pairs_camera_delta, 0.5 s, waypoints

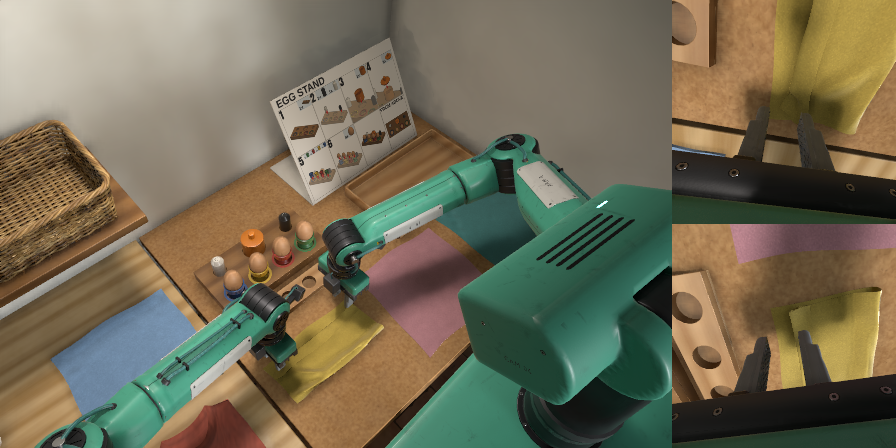R 15 164 1167, -1 62 79, 70 57 -44, 29. L -130 280 1079, -1 62 78, 69 57 -44, 29. Base. Camera 1070, 1 -62 -79

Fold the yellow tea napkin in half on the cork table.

R: position x=+54 y=+47 z=-29 rotation rx=+0.3 ry=+0.2 rz=+0.0 grip=+3 | L: position x=+50 y=+43 z=-27 rotation rx=-0.1 ry=+0.4 rz=-0.3 grip=+3
